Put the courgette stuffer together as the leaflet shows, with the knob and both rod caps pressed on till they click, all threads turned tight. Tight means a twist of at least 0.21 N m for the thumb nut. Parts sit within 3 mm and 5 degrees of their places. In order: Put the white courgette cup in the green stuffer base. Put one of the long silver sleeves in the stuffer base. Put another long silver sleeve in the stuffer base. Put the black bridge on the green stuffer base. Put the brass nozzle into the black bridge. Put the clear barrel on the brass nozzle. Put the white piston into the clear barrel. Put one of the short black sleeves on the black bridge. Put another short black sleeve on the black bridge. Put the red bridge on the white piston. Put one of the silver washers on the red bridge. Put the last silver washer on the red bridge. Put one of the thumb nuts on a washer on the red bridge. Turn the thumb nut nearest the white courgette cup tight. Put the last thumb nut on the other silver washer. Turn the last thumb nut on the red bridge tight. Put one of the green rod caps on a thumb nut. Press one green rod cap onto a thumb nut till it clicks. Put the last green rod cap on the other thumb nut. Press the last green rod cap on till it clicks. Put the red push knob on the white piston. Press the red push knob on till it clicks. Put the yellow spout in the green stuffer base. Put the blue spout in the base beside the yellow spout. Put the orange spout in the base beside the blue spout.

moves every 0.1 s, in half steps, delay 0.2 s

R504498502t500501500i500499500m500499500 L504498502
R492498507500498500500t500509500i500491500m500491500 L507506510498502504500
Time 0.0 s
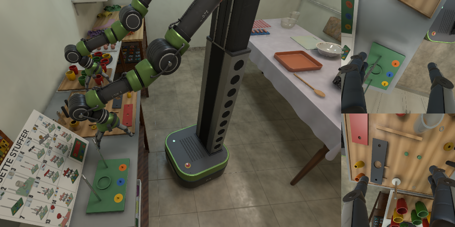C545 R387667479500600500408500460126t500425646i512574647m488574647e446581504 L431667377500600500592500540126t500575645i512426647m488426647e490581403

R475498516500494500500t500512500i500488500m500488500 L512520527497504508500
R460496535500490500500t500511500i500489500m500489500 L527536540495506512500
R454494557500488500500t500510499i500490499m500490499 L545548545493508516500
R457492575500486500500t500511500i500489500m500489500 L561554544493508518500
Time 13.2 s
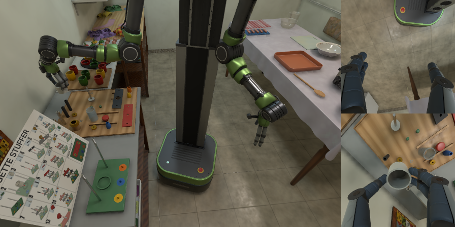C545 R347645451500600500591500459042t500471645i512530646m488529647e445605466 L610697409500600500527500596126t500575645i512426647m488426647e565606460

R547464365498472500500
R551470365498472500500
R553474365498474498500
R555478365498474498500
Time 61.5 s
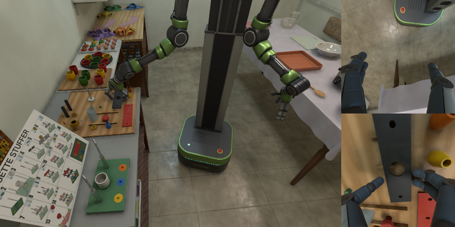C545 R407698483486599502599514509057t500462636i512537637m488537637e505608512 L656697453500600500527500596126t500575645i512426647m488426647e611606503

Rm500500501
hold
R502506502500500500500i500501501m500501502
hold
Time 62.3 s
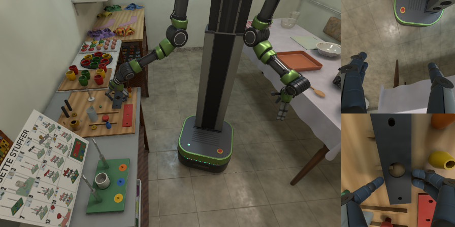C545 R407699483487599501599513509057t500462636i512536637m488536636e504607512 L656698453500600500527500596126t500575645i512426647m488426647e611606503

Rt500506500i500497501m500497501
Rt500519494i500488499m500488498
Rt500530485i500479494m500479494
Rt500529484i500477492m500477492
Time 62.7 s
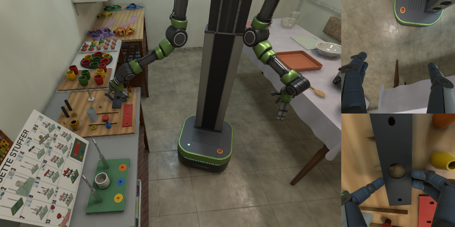C545 R407700483486599502599514509051t500465632i512533633m488533633e504607512 L656697453500600500527500596126t500575645i512426647m488426647e611606503

Rt500526483i500477488m500478488
R502502502t500527481m500477488
hold
Rt500528480
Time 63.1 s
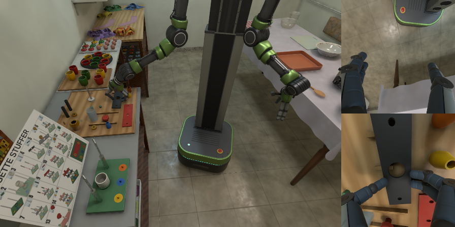C545 R407699483486599501599514509043t500471630i512530632m488530632e504607512 L656698453500600500527500596126t500575645i512426647m488426647e611606503

R502498502
hold
Ri500476488m500477488
R500496500
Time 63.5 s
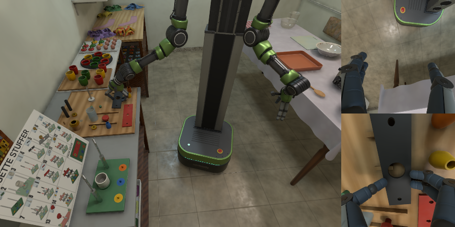C545 R407699483486599502599514509043t500470629i512530632m488530632e504607512 L656697453500600500527500596126t500575645i512426647m488426647e611606503

hold
R500494500
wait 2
R502496502
hold
R502496502
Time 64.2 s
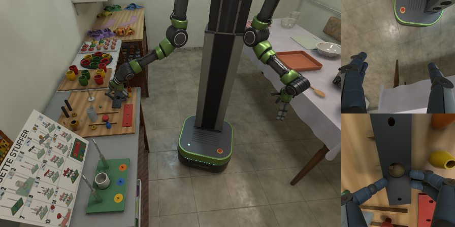C545 R407699483486599501599514509043t500470629i512530632m488530632e504607512 L656697453500600500527500596126t500575645i512426647m488426647e611606503

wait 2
R502476500
R504454494
R516432475500500498500
R531418450
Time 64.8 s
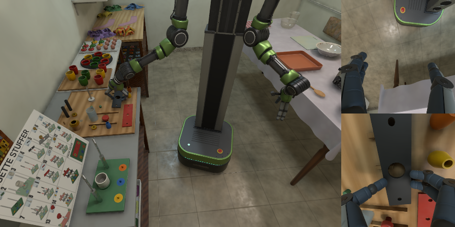C545 R407697483486599502599514509043t500470629i512530632m488530632e505607512 L656697453500600500527500596126t500575645i512426647m488426647e611606503

R545414425500500496500
R554414407500502496500
R561420398498502494500
R563424392498502494500
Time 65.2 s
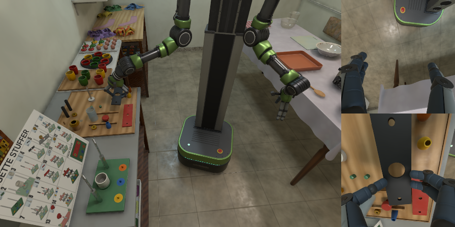C545 R412684475487599502599512509043t500470629i512530632m488530632e510608513 L656697453500600500527500596126t500575645i512426647m488426647e611606503

R565428390498500494500
R565430388500500494500
R565432388500500494500
R565434386500502494500
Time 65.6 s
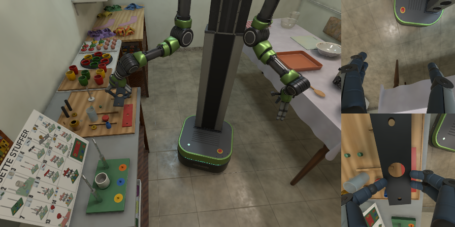C545 R422672457490600501599510508043t500470629i512530632m488530632e511608513 L656697453500600500527500596126t500575645i512426647m488426647e611606503

R567436386498502494500
R567436386498502494500
R567436386
R567436386500500494500
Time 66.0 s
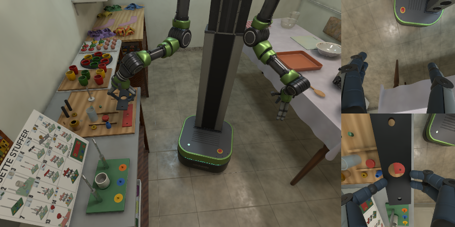C545 R432662438493600502600507507043t500470629i512530632m488530632e508607507 L656697453500600500527500596126t500575645i512426647m488426647e611606503

R567438386500500494500
R567438386498500494500
R569438386498502494500
R569438386498502494500
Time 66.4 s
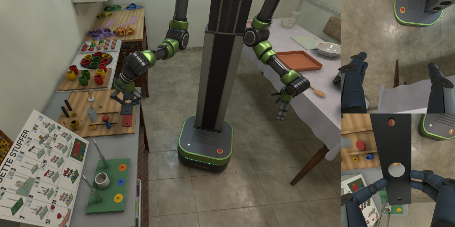C545 R443652420496600502600504507043t500470629i512530632m488530632e504606497 L656697453500600500527500596126t500575645i512426647m488426647e611606503

R567438386
R567440388500500494500
R563442394t500527483i500476487
R558446404500500494500
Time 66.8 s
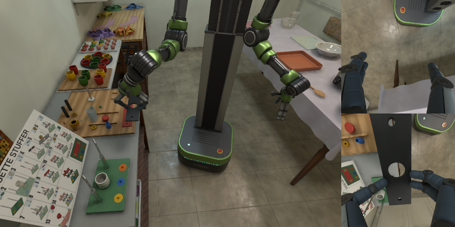C545 R454643401498600501600501506043t500470629i512530632m488530632e502601483 L656697453500600500527500596126t500575645i512426647m488426647e611606503

R547456423
R536466442
R522480467
hold
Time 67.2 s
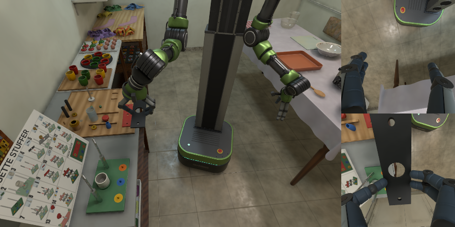C545 R463635385501600502600499506043t500470629i512530632m488530632e502595469 L656698453500600500527500596126t500575645i512426647m488426647e611606503

R504494496
hold
hold
hold
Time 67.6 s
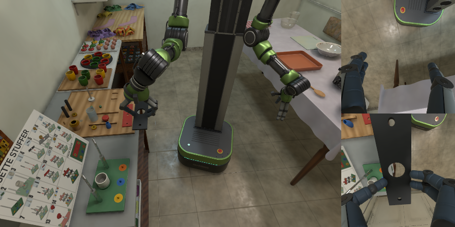C545 R465633382501600501600499506043t500470629i512530632m488530632e502592465 L656698453500600500527500596126t500575645i512426647m488426647e611606504

B502499500
B510495500
B520488500
R494502498 B530482501
R488506495500502498500 B539477501
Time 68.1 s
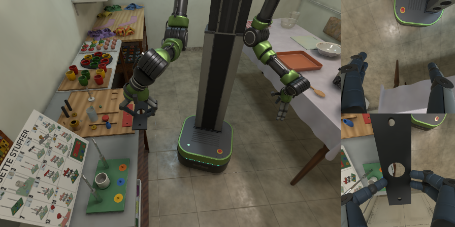C545 R464633381501600501600499506043t500470629i512530632m488530632e501592463 L655698452500600500527500596126t500575645i512426647m488426647e610606502

B546474500
B550471500
B552470501
B552470501
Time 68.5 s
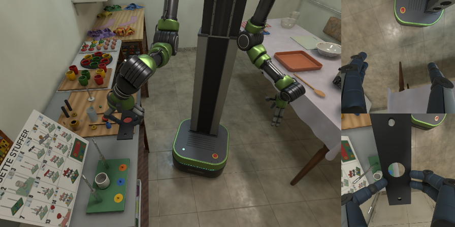C545 R451633368502600501600498505043t500470629i512530632m488530632e488592450 L642697439500600500527500596126t500575645i512426647m488426647e596606489

B549472501
B545474501
B539478500
B530482500
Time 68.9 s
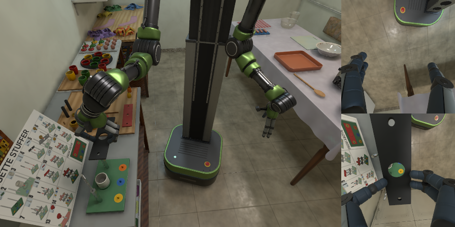C545 R432634349502600501600498505043t500470629i512530632m488530632e469592432 L623698421500600500526500596126t500575645i512426647m488426647e578606471

B521488500
R508492507 B511494500
hold
hold
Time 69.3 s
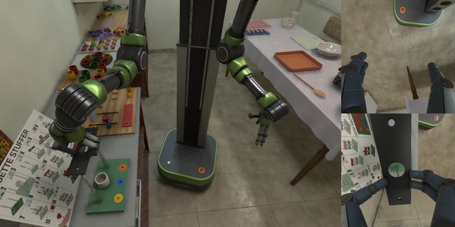C545 R420634337502600501600498505043t500470629i512530632m488530632e458592421 L611697409500600500526500596126t500575645i512426647m488426647e566606460

hold
hold
hold
hold
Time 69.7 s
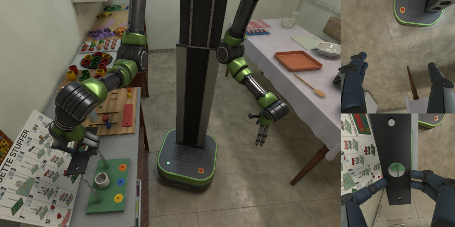C545 R421633338502600501600498505043t500470629i512530632m488530632e458592421 L612698410500600500526500596126t500575645i512426647m488426647e566606459

hold
hold
hold
hold
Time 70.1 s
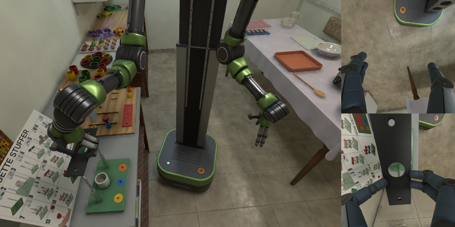C545 R420634336502600501600498505043t500470629i512530632m488530632e457592420 L611698409500600500526500596126t500575645i512426647m488426647e566606459

hold
hold
R500500502
R500512504
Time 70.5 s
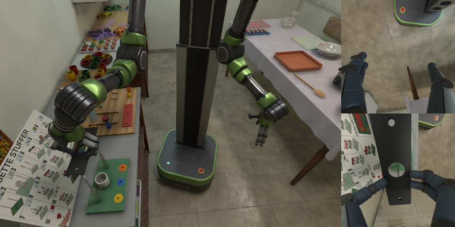C545 R421633337502600501600498505043t500470629i512530632m488530632e457592420 L611698409500600500526500596126t500575645i512426647m488426647e566606459

R500522506
R500530506
R500530504
hold
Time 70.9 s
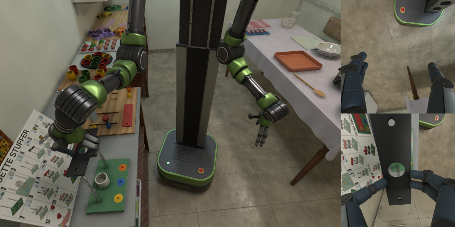C545 R420635337502600501600498505043t500470629i512530632m488530632e457592421 L611698409500600500526500596126t500575645i512426647m488426647e566606459

R500510502
R500502502
hold
hold
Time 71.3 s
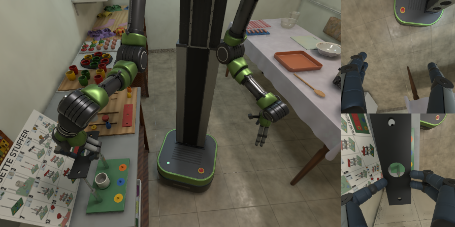C545 R420639337502600501600498505043t500470629i512530632m488530632e457593421 L611698409500600500526500596126t500575645i512426647m488426647e566606459

hold
hold
R502506502
R502516502500498502500
R502520502
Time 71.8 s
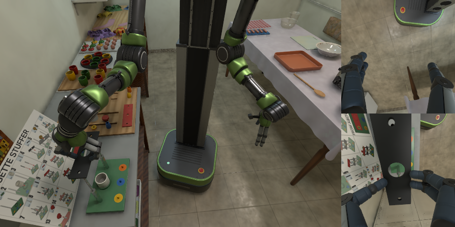C545 R420639337502600501600498505043t500470629i512530632m488530632e457593421 L611698409500600500526500596126t500575645i512426647m488426647e566606459

R502518504
R500514502
R500512502
hold
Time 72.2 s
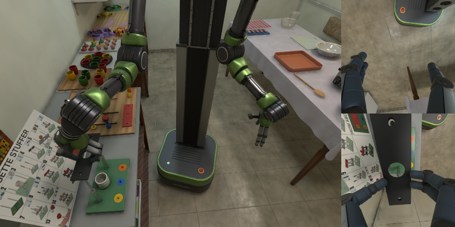C545 R420643337501600501600499506043t500470629i512530632m488530632e458593422 L611698409500600500526500596126t500575645i512426647m488426647e566606459

hold
hold
hold
R502512504
R502526504
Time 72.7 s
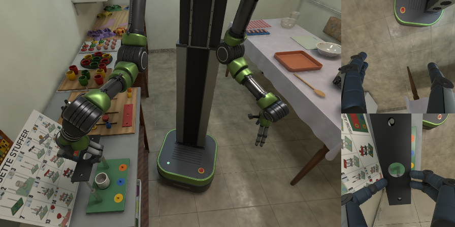C545 R420644337501600501600499506043t500470629i512530632m488530632e458593422 L611698409500600500526500596126t500575645i512426647m488426647e566606459

R502532502
R500530502t500527484i500476486m500476487
R500526502
R500520502
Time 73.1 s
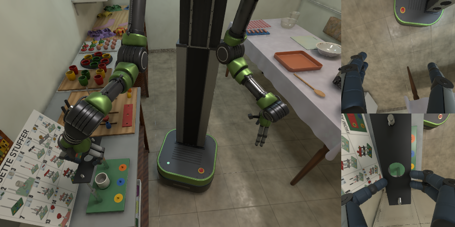C545 R420648337501600501600499506043t500470629i512530632m488530632e458594422 L611698409500600500526500596126t500575645i512426647m488426647e566606459

R500514502
hold
hold
hold
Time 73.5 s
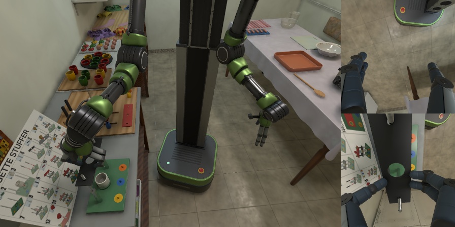C545 R420652337501600501600499506043t500470629i512530631m488530631e458593422 L611698409500600500526500596126t500575645i512426647m488426647e566606459

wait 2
R500488502
R500482502
R500480504
R498484504
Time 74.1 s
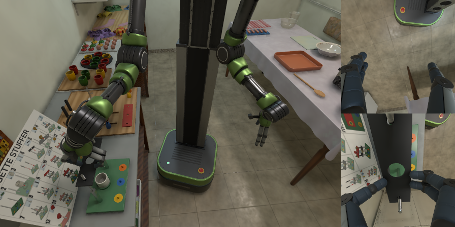C545 R420652337501600501600499506043t500470629i512530631m488530631e458593422 L611698409500600500526500596126t500575645i512426647m488426647e566606459

R496490506
R496494506
hold
hold
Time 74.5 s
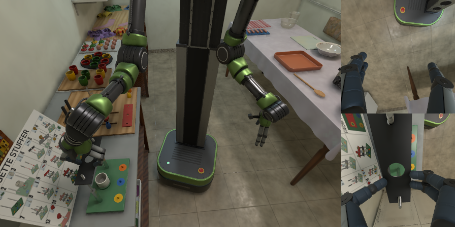C545 R420649338501600501600499506043t500470629i512530631m488530631e458594422 L611698409500600500526500596126t500575645i512426647m488426647e566606459

hold
R498498504
R500498502
R500500500
R502504498
R502510498
